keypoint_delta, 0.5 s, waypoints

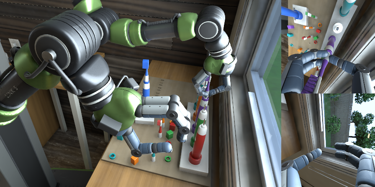R 67 282 242, 88 42 -20, 42 -90 -5, 29, tips 0 -24 129, 12 23 131, -12 23 131. L 220 424 562, -17 98 -7, 99 17 1, 1, tips 0 8 128, 12 -8 129, -12 -10 129. Base. Camera 623, 1 60 80, 100 -1 0

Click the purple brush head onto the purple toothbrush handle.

R501500500498505500502497500t500500500i500500500m500500500 L499516501494498501502499501t500491495i500506498m500509497 B500500500
